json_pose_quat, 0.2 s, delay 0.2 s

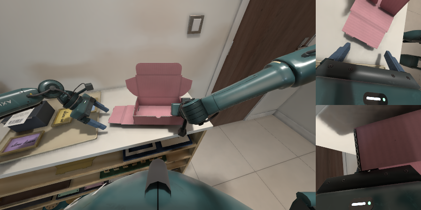R 484 -108 63, 74 -2 -67, 2 100 0, 9. L 441 247 45, 10 -57 -82, -97 -24 5, 101. Base. Head 0 43. Camera 112 0 433, 73 0 -68, 0 -100 0
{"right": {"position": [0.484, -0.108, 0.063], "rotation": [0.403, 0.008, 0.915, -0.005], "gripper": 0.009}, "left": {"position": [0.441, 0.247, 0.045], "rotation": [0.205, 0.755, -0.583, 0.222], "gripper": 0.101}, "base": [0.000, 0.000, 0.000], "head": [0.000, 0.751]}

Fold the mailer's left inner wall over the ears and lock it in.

{"right": {"position": [0.484, -0.109, 0.063], "rotation": [0.404, 0.009, 0.915, -0.004], "gripper": 0.000}, "left": {"position": [0.445, 0.221, 0.033], "rotation": [0.199, 0.733, -0.615, 0.214]}, "head": [0.002, 0.751]}
